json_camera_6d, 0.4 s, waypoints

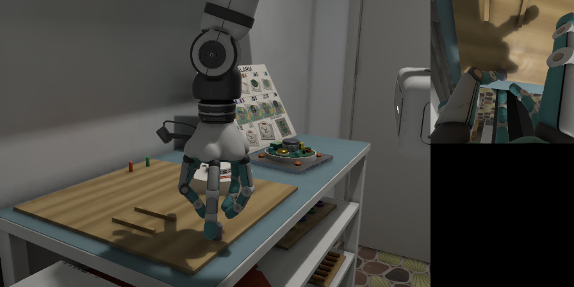R 3 108 664, 0 97 23, 97 -6 22, 29, tips 0 -23 147, 113 -37 129, 13 18 146, -13 18 146, -112 -37 130. Base. Camera 326, 0 -97 -23
{"arm": {"position": [0.003, 0.108, 0.664], "rotation": [-0.224, -0.226, 0.948, 0.975, -0.057, 0.216], "gripper": 0.029, "thumb": [0.000, -0.023, 0.147], "index": [0.113, -0.037, 0.129], "middle": [0.013, 0.018, 0.146], "ring": [-0.013, 0.018, 0.146], "little": [-0.112, -0.037, 0.130]}, "base": [0.000, 0.000, 0.000]}

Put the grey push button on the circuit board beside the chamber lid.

{"arm": {"position": [0.004, 0.115, 0.669], "rotation": [-0.224, -0.228, 0.948, 0.975, -0.050, 0.218], "gripper": 0.029, "thumb": [0.000, -0.023, 0.146], "index": [0.112, -0.037, 0.129], "middle": [0.013, 0.018, 0.146], "ring": [-0.013, 0.018, 0.146], "little": [-0.113, -0.037, 0.130]}, "base": [0.000, 0.000, 0.000]}
